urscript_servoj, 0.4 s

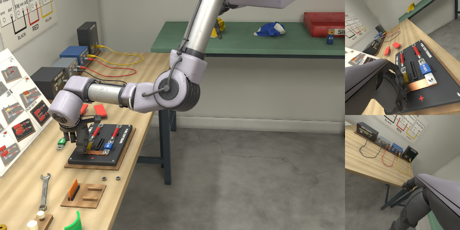R joints -26 60 114 35 -44 31, 407 -474 183, 0 0 -100, 100 0 0, 96, tips 15 -12 123, 26 105 124, 5 106 125, -16 106 122, -40 102 103. L joints 1 29 85 61 -68 -62, 428 380 36, -2 0 -100, -61 79 1, 6, tips 15 -31 108, 22 -61 110, 5 -44 72, -11 -40 64, -27 -38 58. Torso joints 638. Base. Camera -372 1160 704, 46 -76 -46, -86 -50 -3
servoj([-0.4573, 1.0539, 1.9944, 0.6047, -0.7638, 0.5418]) # right
rq_move(0) # right
set_thumb([0.015, -0.012, 0.123]) # right
set_index([0.026, 0.105, 0.124]) # right
set_middle([0.005, 0.106, 0.125]) # right
set_ring([-0.016, 0.106, 0.122]) # right
set_little([-0.040, 0.102, 0.103]) # right
servoj([0.0257, 0.5019, 1.4749, 1.0588, -1.1818, -1.0782]) # left
rq_move(240) # left
set_thumb([0.015, -0.031, 0.108]) # left
set_index([0.022, -0.061, 0.110]) # left
set_middle([0.005, -0.044, 0.072]) # left
set_ring([-0.011, -0.040, 0.064]) # left
set_little([-0.027, -0.038, 0.058]) # left
set_torso([0.638])
set_base([0.000, 0.000, 0.0000])

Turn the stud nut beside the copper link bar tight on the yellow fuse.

servoj([-0.4561, 1.0527, 1.9938, 0.6027, -0.7646, 0.5411]) # right
servoj([-0.1672, 0.3174, 1.6584, 0.2702, -0.8460, 0.0812]) # left
set_thumb([0.015, -0.032, 0.108]) # left
set_middle([0.005, -0.044, 0.074]) # left
set_ring([-0.012, -0.041, 0.065]) # left
set_little([-0.027, -0.038, 0.059]) # left
set_base([0.000, 0.000, -0.0002])
